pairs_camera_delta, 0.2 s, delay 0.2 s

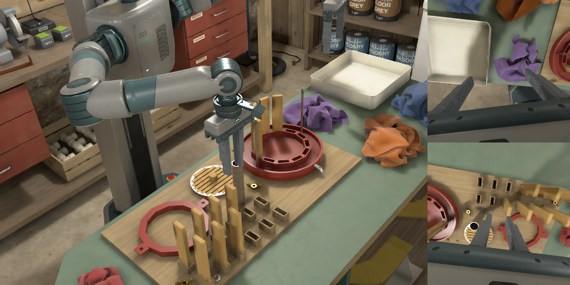R 51 60 1203, 9 80 59, -70 47 -54, 34. L 428 -359 1664, 8 81 58, -51 54 -68, 128. Base. Camera 967, -9 -81 -58

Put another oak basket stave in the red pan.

R: position x=-5 y=+79 z=+21 rotation rx=-0.6 ry=+0.7 rz=+0.7 | L: position x=+0 y=+0 z=+0 | base forward=+0 left=+0 turn_left=+0.0
